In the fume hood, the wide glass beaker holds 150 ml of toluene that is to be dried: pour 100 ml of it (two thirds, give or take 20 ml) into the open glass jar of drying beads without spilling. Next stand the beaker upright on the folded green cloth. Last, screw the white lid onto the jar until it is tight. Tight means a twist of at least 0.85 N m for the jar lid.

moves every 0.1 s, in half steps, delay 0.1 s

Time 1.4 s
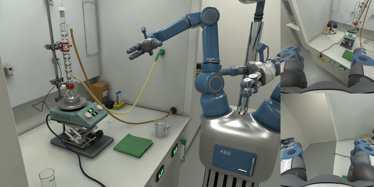C519 R504532498479507403409536522115t500428616i515570617m485570617e588500546 L575545418405529493489489599115t500572616i515429617m485429617e686500462

hold
R493508507504504497500t500505500i500494500m500494500
R483520518509512492500t500511500i500488500m500488500
R468536533515524485500t500511500
R452554548524534475500t500505501i499500500m501500500
R440568557531538471500t500509501i500494501m500494501
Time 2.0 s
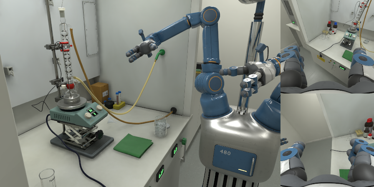C519 R497540505464521409420542541099t500438617i515560618m485560618e587499544 L575545418405529493490489599115t500572616i515429617m485429617e686500462

R435572562533536471500t500502499i500498499m500498499
R433572564533534471500t500504500i500495500m500495500
R431572565535532473500t500511501i500490501m500490501
R433570564534528475500t500499500i500501500m500501500
R433570564532526477500t500506500i500495500m500495500
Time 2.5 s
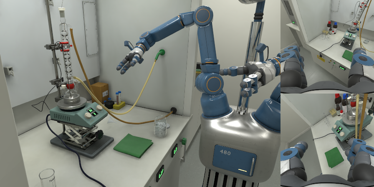C519 R479560523451558435450541576085t500446618i515554619m485554619e575499538 L575545418405529493490489599115t500572616i515429617m485429617e686500462

R431572565531524480500t500495499i500503499m500503499
R431572565528522484500t500496499
R433574564524524487500t500495499
R435574562520526490500t500497499
R435576562517528495500
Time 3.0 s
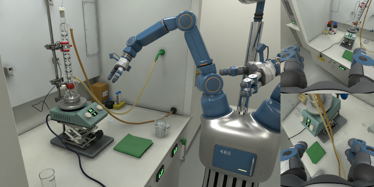C519 R460580540450579464475527593092t500442616i515556618m485556618e553505536 L575545418405529493490489599115t500572616i515429617m485429617e686500462

R435578562514532497500
R436578559513538502500
R436580557513542506500
R438580557514544509500
R438582557515548513500
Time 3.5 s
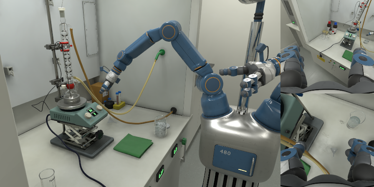C519 R442602557441580494510514599093t500441616i515557618m485557618e534517534 L575545418405529493490489599115t500572616i515429617m485429617e686500462

R437584555518554517500
R437584553523556522500
R444580548525554522500e445578519
R452570546525550522500e443588501
R461552532520538518500
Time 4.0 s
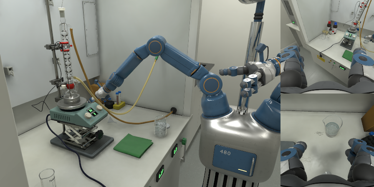C519 R426624572436565541555502584093t500441616i515557618m485557618e517538535 L575545418405529493490489599115t500572616i515429617m485429617e686500462

R475534517515526513500
R485516507508514509500
R494506503
R500500502
hold
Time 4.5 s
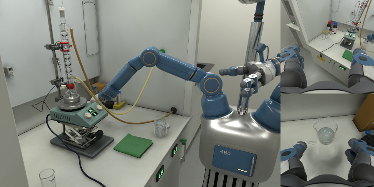C519 R423629575438558553565500576093t500441616i515557618m485557618e512546533 L575545418405529493490490599115t500572616i515429617m485429617e686500462

hold
R494502503
R485508509
R473518520
R459526529
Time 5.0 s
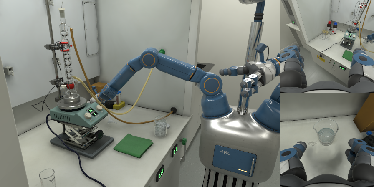C519 R420631577438558553565500576093t500441616i515557618m485557618e511551533 L575545418405529493490489599115t500572616i515429617m485429617e686500462

R453532532
R456532533
R465528527
R474522521
R481516516
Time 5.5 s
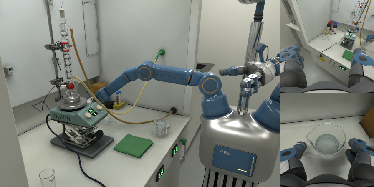C519 R409640585438558553565500576093t500441616i515557618m485557618e508569539 L575545418405529493490489599115t500572616i515429617m485429617e686500462

R486512513
R491508508
hold
hold
hold
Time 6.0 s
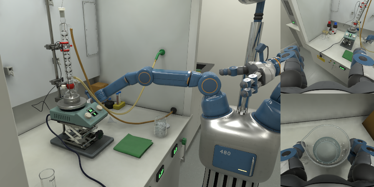C519 R407641587438558553565500576093t500441616i515557618m485557618e508575541 L575545418405529493490489599115t500572616i515429617m485429617e686500462

hold
Rt500503500i500498500m500498500
Rt500504500i500496500m500496500
Rt500505500
Rt500505500i500496500m500496500
Rt500505500i500496500m500496500
Rt500505500i500496500m500496500
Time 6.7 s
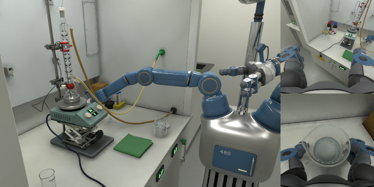C519 R407641587438558553565500576083t500447616i515553618m485553618e508575541 L575545418405529493490489599115t500572616i515429617m485429617e686500462

Rt500505500i500496500m500496500
Rt500505500i500496500m500496500
Rt500505500i500496500m500496500
Rt500505500i500496500m500496500
Rt500505500i500496500m500496500
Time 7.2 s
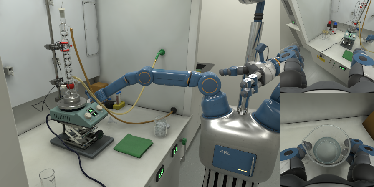C519 R407641587438558553565500576072t500453616i515547618m485547618e508575541 L575545418405529493490489599115t500572616i515429617m485429617e686500462

Rt500499500i500495500m500495500
Ri500500499m500495500
Rt500501500m500500499
Rt500511498i500494499m500495499
Rt500519496i500487498m500489498
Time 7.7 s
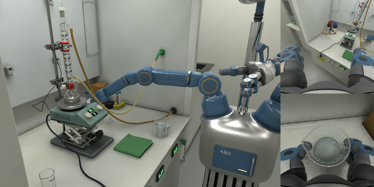C519 R407641587438558553565500576069t500454616i515546617m485545617e508575541 L575545418405529493490489599115t500572616i515429617m485429617e686500462

R500496500t500522495i500483498m500484498
R500490500
R502480500500502500500t500520495i500482497m500482497
R509470496
R518464488500506500500
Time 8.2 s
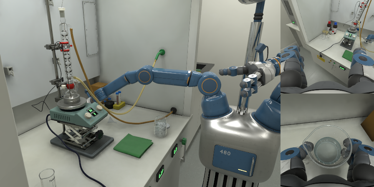C519 R408638586438558553565500576065t500457615i515545617m485545617e508570541 L575545418405529493490490599115t500572616i515429617m485429617e686500462

R537458479500512500500
R557456468502516500500
R570454464502522500500
R577452458500526500500
R577452456500528500500
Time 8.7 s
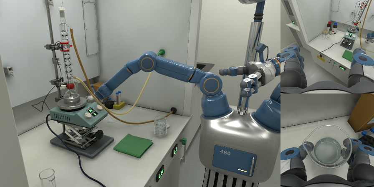C519 R423626577448557563577500564065t500457615i515545617m485545617e511548531 L575545418405529493489489599115t500572616i515429617m485429617e686500462

R577454456500530500500
R577456454500530500500
R576454452500530498500
R576454452500532498500
R576456452500534500500
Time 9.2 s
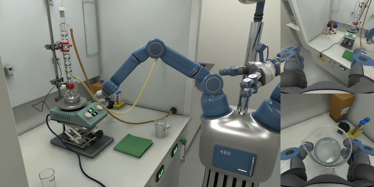C519 R444614564467557575592500540065t500457615i515545617m485545617e520531524 L575545418405529493489489599115t500572616i515429617m485429617e686500462

R576460450500536500500
R577462448500536498500
R577462448500536498500
R577464448502536498500
R577466446500536498500
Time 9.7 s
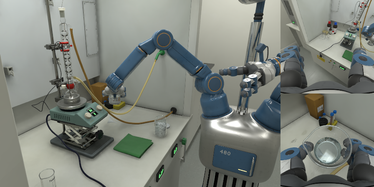C519 R465603551493557582600500508065t500457615i515545617m484545617e526523519 L575545418405529493489489599115t500572616i515429617m485429617e686500462

R577468446500536500500
R579470446500536500500
R579470444500538498500
R579472444500538498500m502482497
R577474444500536498500
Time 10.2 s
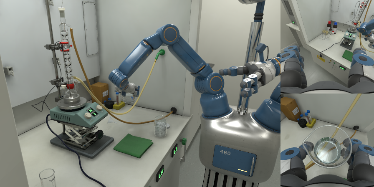C519 R486595536521558579597500474065t500457615i515545617m485545617e532518517 L575545418405529493490489599115t500572616i515429617m485429617e686500462

R573478447500534498500
R566480450500532498500
R555482459500526500500
R544486467500520500500
R530490476500514498500
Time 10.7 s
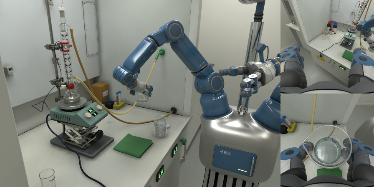C519 R502590524540558571587501450065t500457615i515545617m485545617e536514516 L575545418405529493490489599115t500572616i515429617m485429617e686500462

R518494486500510498500
R509496494
hold
hold
hold
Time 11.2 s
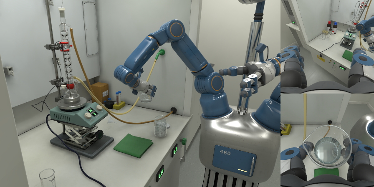C519 R505589522544558569585500447065t500457615i515545617m485545617e536514516 L575545418405529493490489599115t500572616i515429617m485429617e686500462

R500504500 L500502500
R500514500e496516503 L500514500e500512500
R500528500e499530504 L502528500e500530500
R500538500e498542500 L502540500e500540500
R500546500e495544497 L500548502e498542498
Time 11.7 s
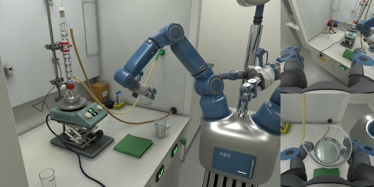C519 R505596522544557569585500447065t500457615i515545617m485545617e535520516 L575551418405529493490490599115t500572616i515429617m485429617e686505462

R500548500e495544497 L500550500e497540496
R500542500e498540498 L500542500e500540498
R500536500e500540500 L500538502e500540500
R502536500e500540500 L500538502e500540502
R502540500e500540500 L502540500e500540500
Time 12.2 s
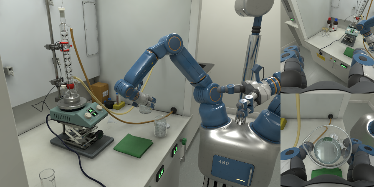C519 R505608522544557569585500447065t500457615i515545617m485545617e535531516 L575563418405529493490490599115t500572616i515429617m485429617e686517461

R500538500e500540500 L500538500e500540500
R500536500e500540500 L500538500e500540500
R500538500e500540500 L502538500e500540500
R500538500e500540500 L502538502e500540500
R500532500e502538502 L500534500e502540502
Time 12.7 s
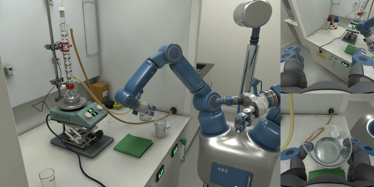C519 R505619522544557569585500447065t500457615i515545617m485545617e535543516 L575574418405529493490489599115t500572616i515429617m485429617e686528461

R500520500e505532503 L500522500e503536504
hold
hold
hold
hold
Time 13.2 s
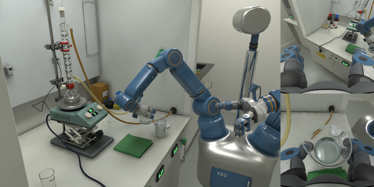C519 R505622522544558569585500447065t500457615i515545617m485545617e536546516 L575577418405529493489489599115t500572616i515429617m485429617e687532462

Ri498482497 L500502500
R500500502500500502500
R494498503502500508500
R491496504501500516500
R498494502501500524500
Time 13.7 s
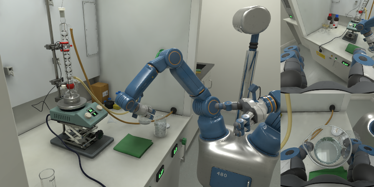C519 R503622522540560570584506447065t500457615i515545617m485545617e537546517 L575577418405529493490489599115t500572616i515429617m485429617e686532462

R508492500500500531500
R512488500501500535500
R512488500501500535500
R512488498501500536500
R514488499501500536500
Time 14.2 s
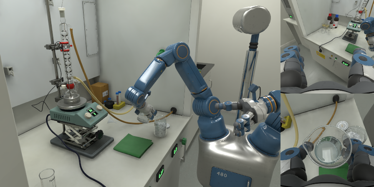C519 R506619522519569570578533447065t500457615i515545617m485545617e547539523 L575577418405529493490489599115t500572616i515429617m485429617e686532462

R514488499501500535500
R514490499501500535500
R512492500503500534500t500520494i500482497m500482496
R512492500502500530500
R510492498501500526500
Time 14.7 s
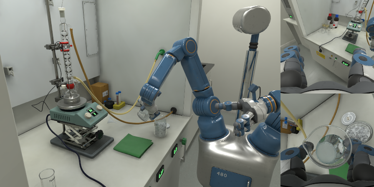C519 R510617522496570571563557448065t500457615i515545617m485545617e557534528 L575577418405529493490489599115t500572616i515429617m485429617e686532462

R508494500500502522500
R506496499500500520500
R506496499500500518500
R504494499501500516500
R502494502501500516500
